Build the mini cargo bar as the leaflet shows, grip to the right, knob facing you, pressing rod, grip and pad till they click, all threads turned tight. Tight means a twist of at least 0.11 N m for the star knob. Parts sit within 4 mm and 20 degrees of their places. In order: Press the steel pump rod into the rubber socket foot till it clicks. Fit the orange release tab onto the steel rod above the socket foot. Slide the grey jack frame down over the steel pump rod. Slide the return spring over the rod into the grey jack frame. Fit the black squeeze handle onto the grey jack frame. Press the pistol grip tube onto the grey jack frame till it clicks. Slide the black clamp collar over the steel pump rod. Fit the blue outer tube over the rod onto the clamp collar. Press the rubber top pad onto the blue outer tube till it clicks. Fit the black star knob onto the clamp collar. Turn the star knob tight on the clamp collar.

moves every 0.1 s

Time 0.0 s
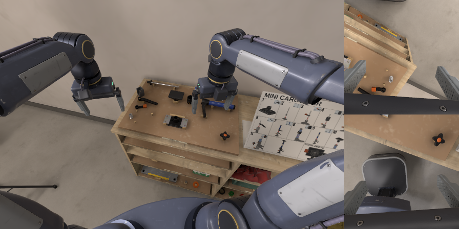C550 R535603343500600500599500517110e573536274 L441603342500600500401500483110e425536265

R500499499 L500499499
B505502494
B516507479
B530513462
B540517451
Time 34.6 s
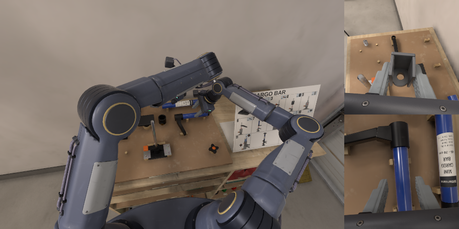C550 R532658389461591516484476596043e605605319 L483602356423564508510500599033e471555297

L497500485500494500500e504495494
L496501472500489500500e508490485
L496500467500487500500e509489481
L496501466500487499500e510490481
L497501470500488499500e508491483
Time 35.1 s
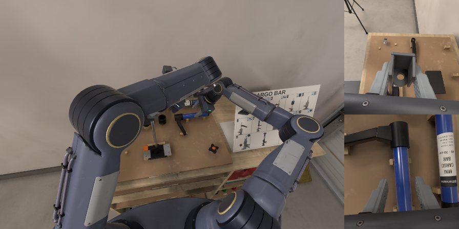C550 R532659389461591516484476596043e605605319 L481603341424564493490500600033e474549289

L498501477500491500500e507494488
L498503487500495500500e505498495
L499505494
L499506498
L499506499
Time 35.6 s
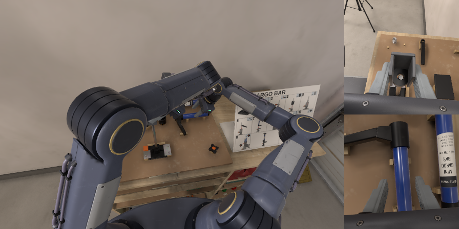C550 R532659389461591516484476596043e605605320 L481606337424564488484500599033e476548286

L499504499
hold
hold
L499518499
L499537499
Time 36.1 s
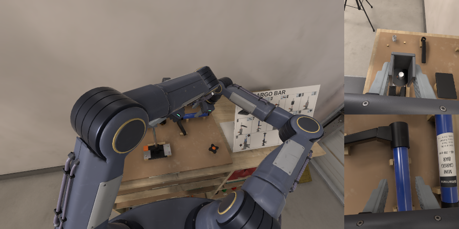C550 R532659389461591516484476596043e605605320 L481612337424564488484500599033e476549287

L499547499
L499549499
L499550498
L499549498500500499500
L499546499
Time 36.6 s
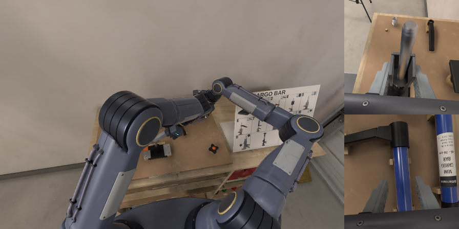C550 R532659389461591516484476596043e605605319 L481639337424564488484500599033e481557294

L499540499
L499530498
L499521498500500500514
L499511499
hold
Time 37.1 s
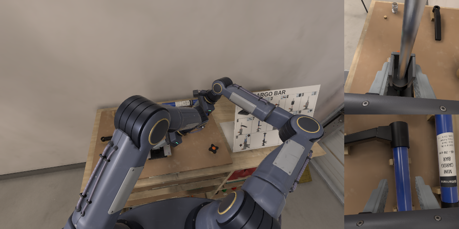C550 R532659389461591516484476596043e605605319 L481652337424564488484500599035e485564299

hold
hold
hold
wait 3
L513488501
L526476501500500500486
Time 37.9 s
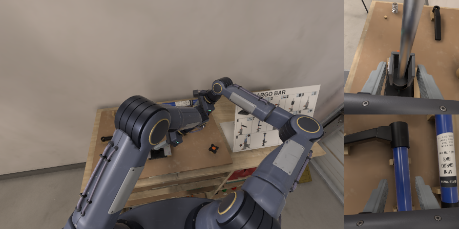C550 R532659389461591516484476596043e605605319 L483650337424564487484500599047e486564298

L528474490
L522479476
L509489460
L495500448
L489505443
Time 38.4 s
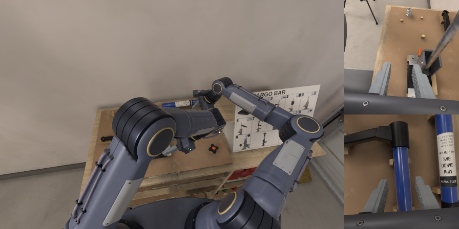C550 R532659389461591516484476596043e605605320 L492642325424564488484500599033e487556289

L489506442
L487506442
L483506443
L477507445
L471508449e492485478
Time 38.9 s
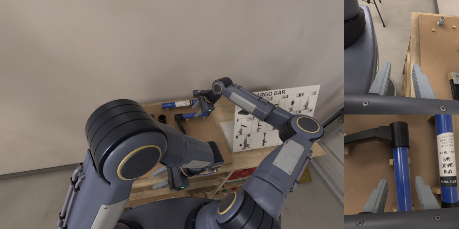C550 R532659389461591516484476596043e605605320 L484645294424564488484500599033e484546277

L462510455e493486477
L455510464e493488479
L449510482e488491490
L447509499e483494504
L448507517
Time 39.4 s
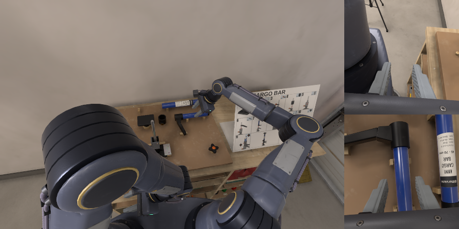C550 R532658390461591516484476596043e605605320 L461650277424564488484500599033e478541270

L454506530
L457505538
L460503542
L461503545
L462503544501501500500
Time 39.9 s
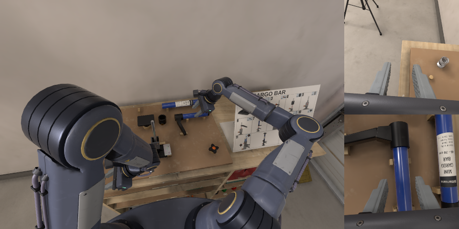C550 R532658389461591516484476596043e605605320 L435654298425564486483501599033e468542282

L463503542
L465502539
L472502532
L478501525
L488500513
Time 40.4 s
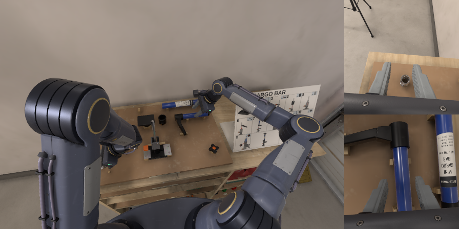C550 R532658389461591516484476596043e605605319 L419655317425564487483500599033e460546291

L495500504
hold
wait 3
L500500499
L500500500
L500500500
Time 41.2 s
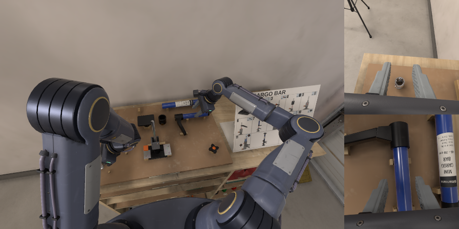C550 R532658389461591516484476596043e605605320 L418655319424564488484500599033e460547292

hold
hold
L500514499
L500527499
L500530499
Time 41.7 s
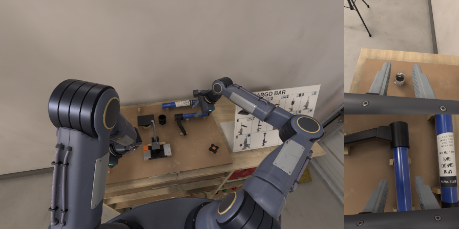C550 R532659389461591516484476596043e605605319 L418663319424564488484500599033e463551296

L500526498
L499514498
hold
L499500499
L500500499500500499467
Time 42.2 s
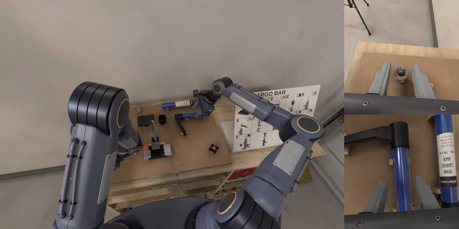C550 R532658389461591516484476596043e605605319 L418668318424564488484500599033e465556301

hold
hold
hold
hold
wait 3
L502484500500502500500
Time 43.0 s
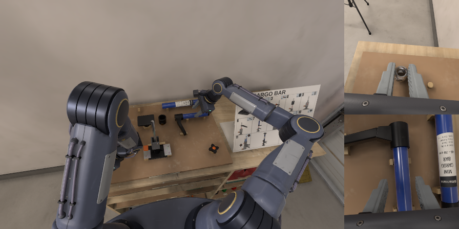C550 R532658389461591516484476596043e605605319 L418668318425565488484500599019e465556301

L506469501500506500500
L516462503501515500500
L526462507500524501500
L532460509500527501500
L533459510500528500500
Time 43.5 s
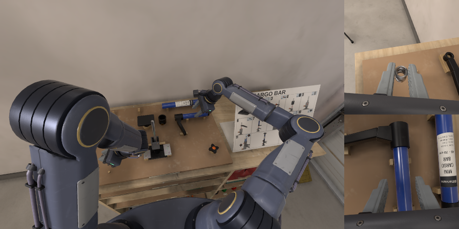C550 R532659389461591516484476596043e605605320 L429649322425564513517500599019e462541281

L533459510500528500500
L533458510500527501500
L534457510500527500500
L535457510500528500500
L536456509500528500500
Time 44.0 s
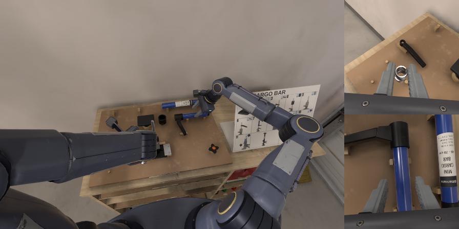C550 R532658389461591516484476596043e605605320 L448626328442565549564500576019e446531258

L536456509501528500500
L534459508501526500500
L531464507500523500500
L525471505500519500500
L519477503500514500500
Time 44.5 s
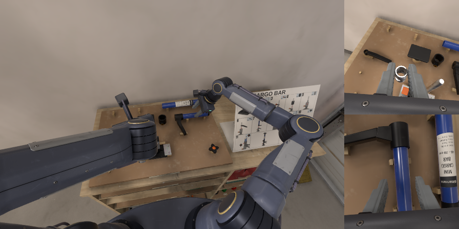C550 R532658390461591516484476596043e605605320 L466605332470565570592501539019e430532246

L509487501500508500500
L503495500
hold
hold
L514502505
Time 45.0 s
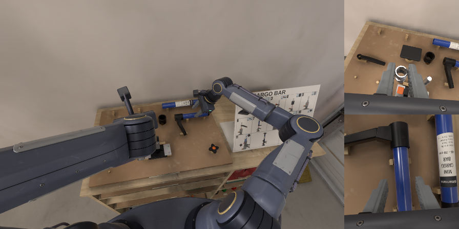C550 R532658390461591516484476596043e605605320 L469601333475565572595501533019e428532245

L528504512
L531503514500500499500
L525503511
L513504504
L504505500501500500500e510499501
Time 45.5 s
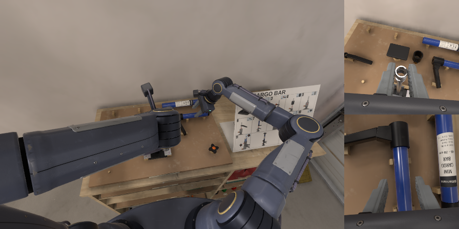C550 R532659389461591516484476596043e605605320 L482604339475565572594500533019e442531253

L499506499
L499506499
L498503499
hold
L499500498
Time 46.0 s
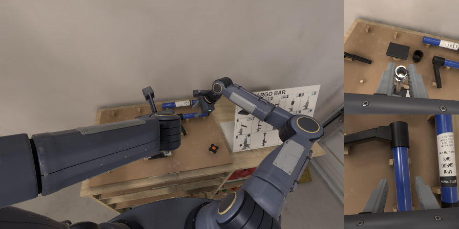C550 R532659389461591516484476596043e605605320 L482606339475564572594500533019e444531253

hold
L499502499
L499518499
L499536499
L499547499
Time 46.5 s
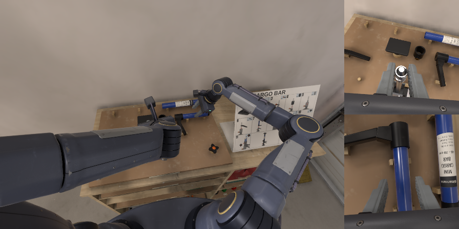C550 R532659390461591516484476596043e605605320 L482617339474564572594500533019e448531255

L499550498
L499549498
L499541498
L499533498499500499500
L499523498499500499514
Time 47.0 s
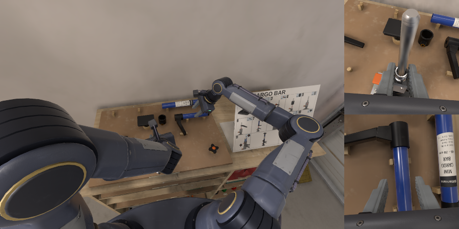C550 R532659389461591516484476596043e605605320 L482639339475565572594500533019e466535266

L499511499
hold
hold
L500499498
hold
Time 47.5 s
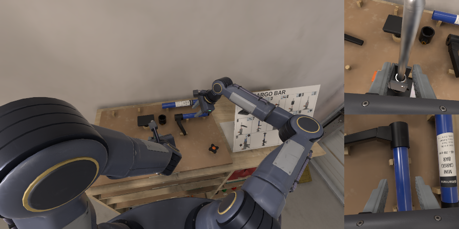C550 R532659389461591516484476596043e605605320 L482642339475565572594500533033e468537268

hold
hold
Re499493500
Re496476499
Re493465498
Re490464498
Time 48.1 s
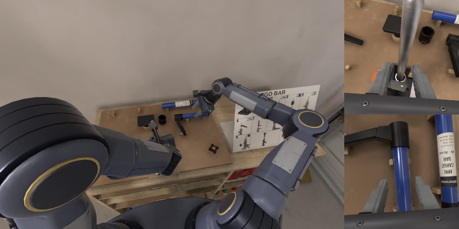C550 R532659389461591516484476596043e603596319 L482642338475565572594500533033e468537268

Re488466498
Re486469499
Re484470499
Re483473499
Re482476500 Le504500498
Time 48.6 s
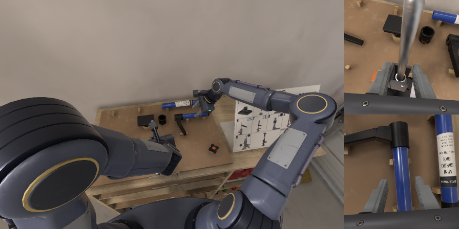C550 R532659389461591516484476596043e596579318 L482642338475565572594500533033e468537267

Re481477500
Re483481500
hold
hold
hold
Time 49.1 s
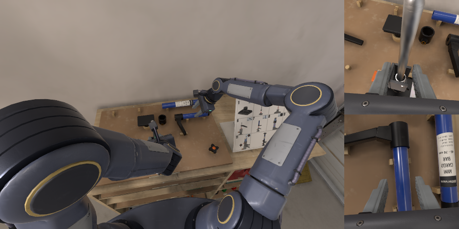C550 R532658389461591516484476596043e590571318 L482642338475565572594500533033e469537267

L503488485
L505477472499503500497
L495480468493511499500
L482490473486518500500
L474501488484522503500
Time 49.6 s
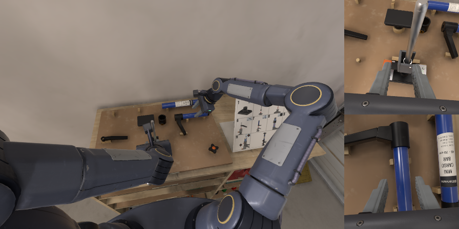C550 R532658390461591516484476596043e589571318 L480635327486572567598502518030e450531257

L472509502483523506500
L471512510483523509500e466505510
L472512513485523510500e469507518
L470513515485523511500e473509523
L469514516484523512500e476512527
